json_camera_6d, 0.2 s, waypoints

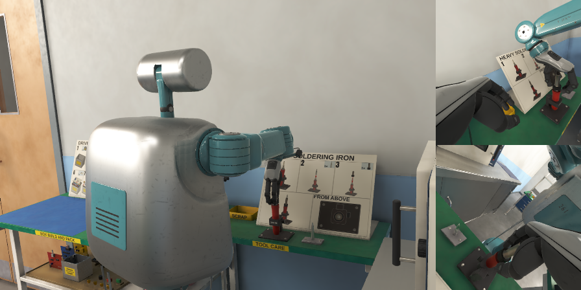R 202 192 1472, 7 98 17, -38 18 -91, 33, tips 15 23 124, 22 71 126, 4 71 125. L 16 127 1565, 45 88 -17, -72 24 -65, 21, tips 15 -29 124, 21 -65 126, 4 -65 125. Base. Camera 586, -7 -98 -17
{"right": {"position": [0.202, 0.192, 1.472], "rotation": [0.921, 0.006, -0.389, -0.384, 0.183, -0.905], "gripper": 0.033, "thumb": [0.015, 0.023, 0.124], "index": [0.022, 0.071, 0.126], "middle": [0.004, 0.071, 0.125]}, "left": {"position": [0.016, 0.127, 1.565], "rotation": [0.534, -0.416, -0.736, -0.717, 0.239, -0.655], "gripper": 0.021, "thumb": [0.015, -0.029, 0.124], "index": [0.021, -0.065, 0.126], "middle": [0.004, -0.065, 0.125]}, "base": [0.000, 0.000, 0.000]}

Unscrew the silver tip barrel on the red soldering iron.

{"right": {"position": [0.202, 0.192, 1.471], "rotation": [0.653, 0.085, -0.753, -0.754, 0.162, -0.636], "gripper": 0.033, "thumb": [0.015, 0.023, 0.124], "index": [0.022, 0.071, 0.126], "middle": [0.004, 0.071, 0.125]}, "left": {"position": [0.016, 0.125, 1.565], "rotation": [0.534, -0.415, -0.737, -0.717, 0.240, -0.655], "gripper": 0.021, "thumb": [0.015, -0.028, 0.125], "index": [0.021, -0.065, 0.126], "middle": [0.004, -0.065, 0.125]}, "base": [0.000, 0.000, 0.000]}
